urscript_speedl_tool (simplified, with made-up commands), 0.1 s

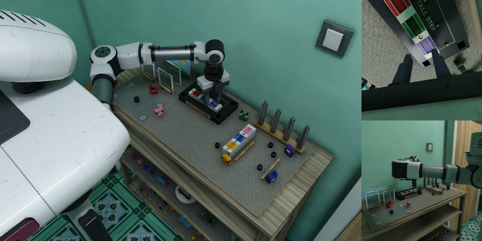R 90 861 856, 1 100 -1, 90 0 44, 39. Base. Camera 946, -3 75 66, 100 4 0

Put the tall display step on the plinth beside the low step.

speedl(in_tool([-0.234, 0.068, -0.004, 0.03, 0.07, 1.64]), a=5)
rq_move(149)
set_base([0.000, 0.000, 0.00])
